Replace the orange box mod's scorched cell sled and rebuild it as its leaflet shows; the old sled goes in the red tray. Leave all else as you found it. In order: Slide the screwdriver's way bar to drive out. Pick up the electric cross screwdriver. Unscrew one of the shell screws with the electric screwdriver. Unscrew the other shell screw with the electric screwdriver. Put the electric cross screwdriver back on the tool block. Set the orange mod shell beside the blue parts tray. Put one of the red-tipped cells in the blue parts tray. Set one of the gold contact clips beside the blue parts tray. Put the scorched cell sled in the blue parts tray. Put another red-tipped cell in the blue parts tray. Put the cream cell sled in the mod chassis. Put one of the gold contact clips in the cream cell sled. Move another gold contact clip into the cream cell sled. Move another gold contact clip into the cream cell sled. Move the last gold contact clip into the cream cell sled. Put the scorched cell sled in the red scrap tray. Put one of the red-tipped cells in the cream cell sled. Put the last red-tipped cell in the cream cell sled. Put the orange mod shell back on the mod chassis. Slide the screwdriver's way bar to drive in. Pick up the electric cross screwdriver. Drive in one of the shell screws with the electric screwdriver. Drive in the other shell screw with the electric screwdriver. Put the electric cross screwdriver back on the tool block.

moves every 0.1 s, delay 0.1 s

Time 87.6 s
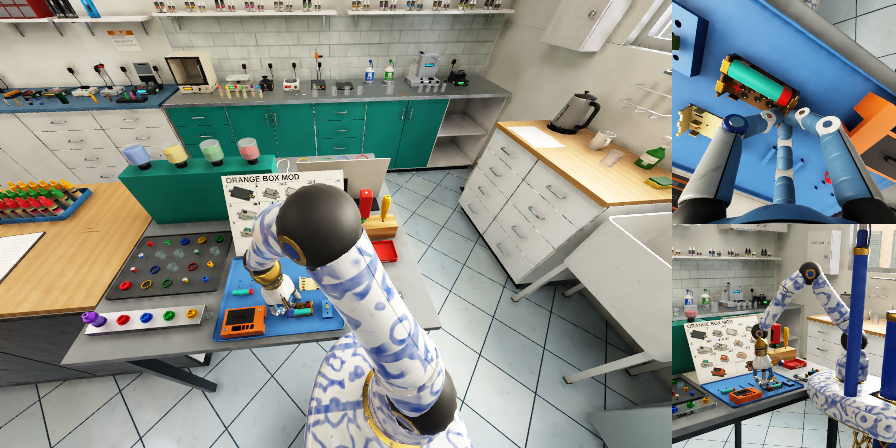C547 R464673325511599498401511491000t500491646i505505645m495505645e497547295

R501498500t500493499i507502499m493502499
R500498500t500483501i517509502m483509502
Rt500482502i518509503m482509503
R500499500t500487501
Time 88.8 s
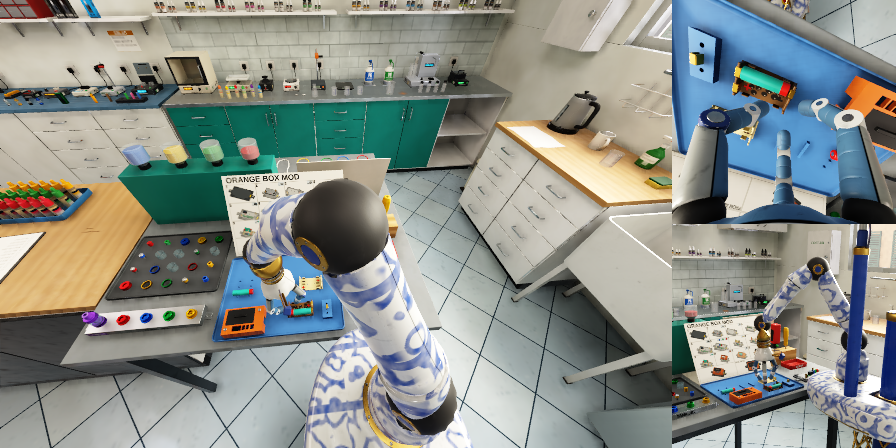C547 R466664325506600500402506516039t500472647i524513647m476513647e504541289

R509498497505535506500
R510500498505536506500
R510501498505536506500
R509502497506535506500
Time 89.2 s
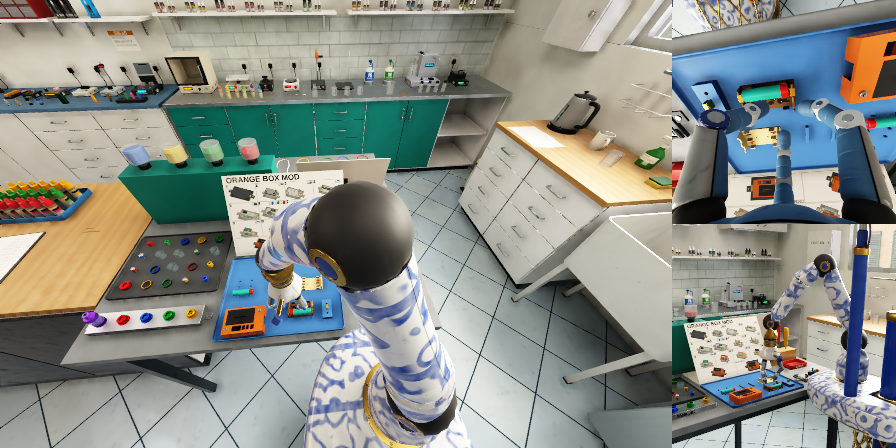C547 R470664324499600507424495565039t500472647i524513647m476513647e508538283

R508503497506535506500
R508504497505535506500
R507504498505534505500
R506504498505530505500
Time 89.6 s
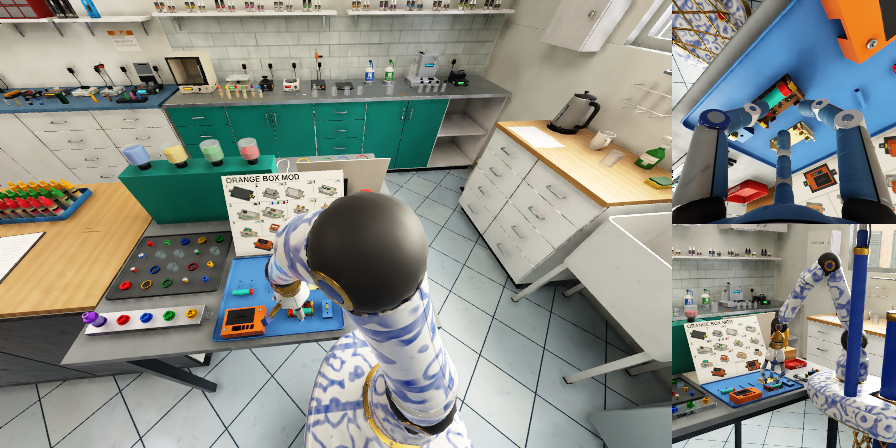C547 R473665323497599517468483593039t500472647i524513647m476513647e508537278

R505503498504522504500
R503501499502513502500
R501501500501506501500
hold
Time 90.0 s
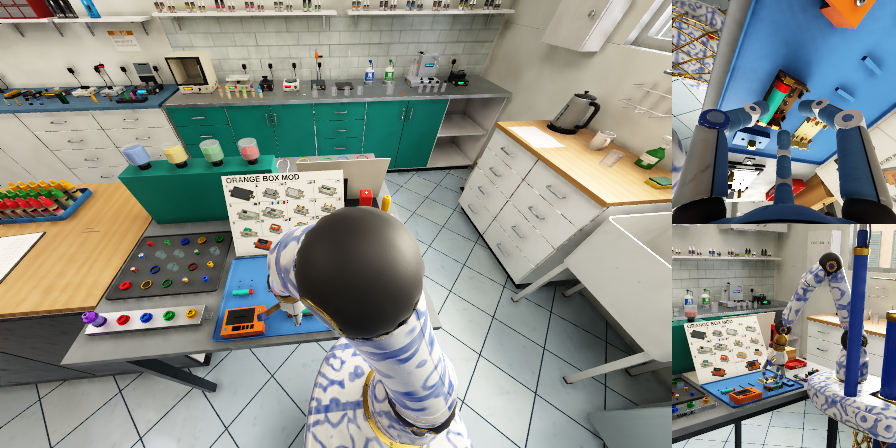C547 R475666323497598521490478597039t500472647i524513647m476513647e506538275

hold
hold
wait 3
R501505499
R502510499500501499500
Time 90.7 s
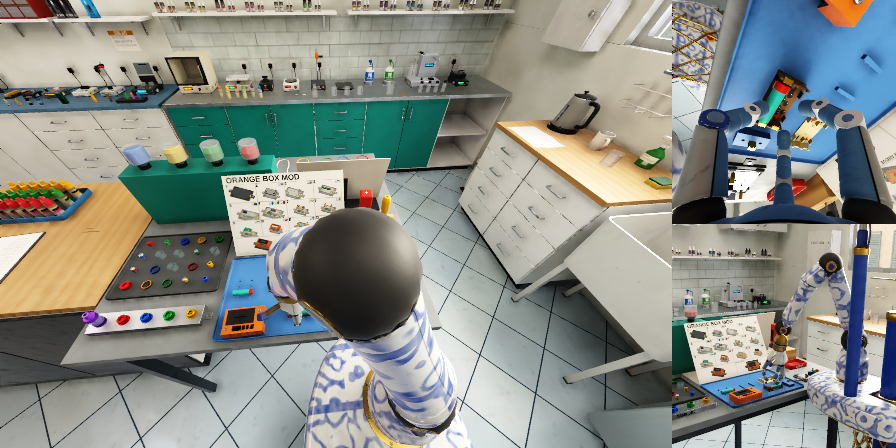C547 R475667323497598522490478597039t500472647i524513647m476513647e505538275

R501511499
R500510499
R501508500
R500506500
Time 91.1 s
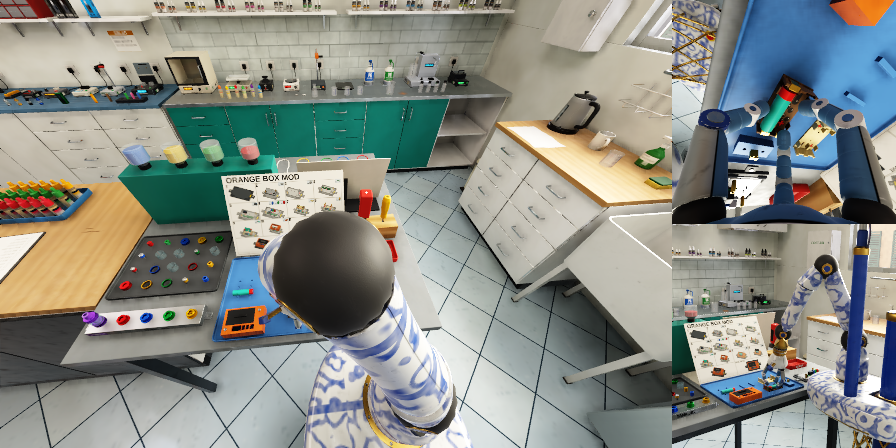C547 R475671323499598522491478597039t500472647i524513647m476513647e501540276

hold
R500501500
hold
hold
Rt500503500i496498499m502499500
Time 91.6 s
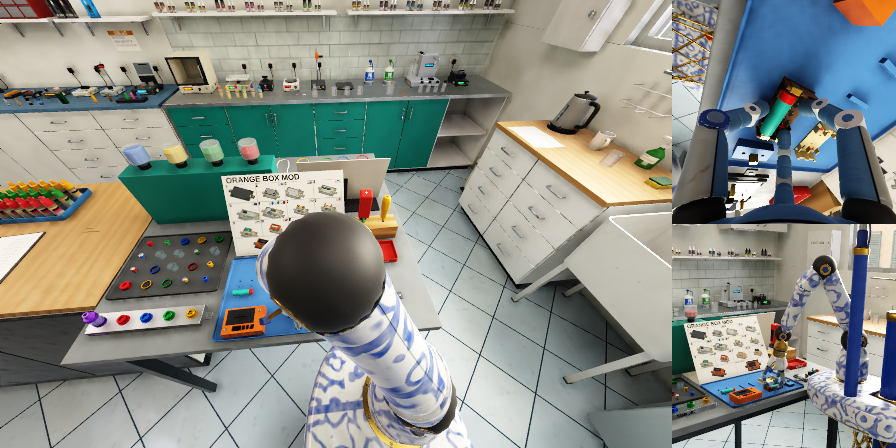C547 R475672323499598522491478597039t500472647i524513647m477513646e500541276

Rt500505500i495497499m504498500
Rt500505500
Rt500505500i496498500m504498500
Rt500499500i496498500m504497500
Rm504497500
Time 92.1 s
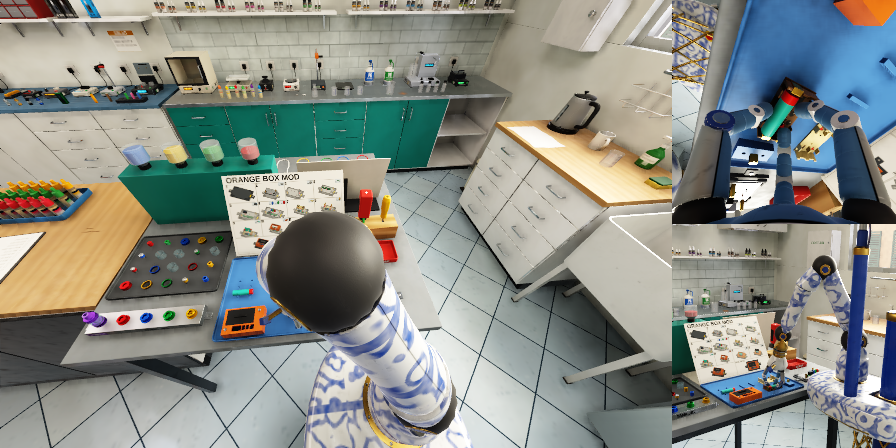C547 R475672323499598522491478597028t500478647i519511646m481511646e500541277

Rt500498500i496498500m504497500
Ri496498500m504498500
Ri496498500m504498500
Ri496498500m504498500
